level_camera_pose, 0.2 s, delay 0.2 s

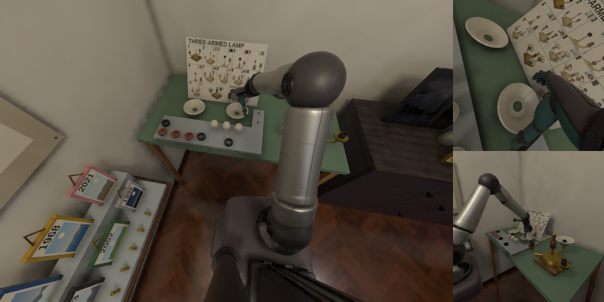R 59 589 616, 0 100 0, -51 0 86, 96, tips 15 -28 114, 21 121 114, 4 122 116, -12 122 112, -29 119 91. Base. Camera 1426, 0 87 50, 100 0 0
R515647404500600500449500586096t500500500i500500500m500500500r500500500l500500500 B500500500

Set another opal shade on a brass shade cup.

R515649404
